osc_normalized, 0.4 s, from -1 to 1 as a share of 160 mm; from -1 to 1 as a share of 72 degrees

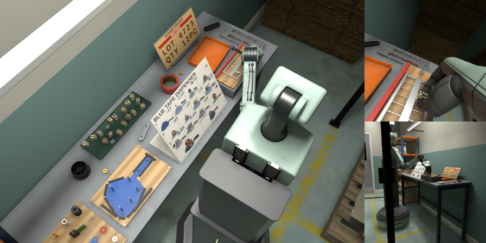R 688 331 954, 5 24 -97, 99 -10 3, 3, tips 20 41 148, 21 72 149, 9 54 76, -13 52 68. Base. Camera -426 -34 2296, 40 29 -87, 55 -84 -2

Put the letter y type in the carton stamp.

[0.000, 0.000, 0.000, 0.000, 0.000, 0.000, 0.94, -0.004, -0.073, 0.019, -0.012, 0.061, 0.020, 0.000, 0.000, 0.000, 0.000, 0.000, 0.000, 0.000, 0.000, 0.000]
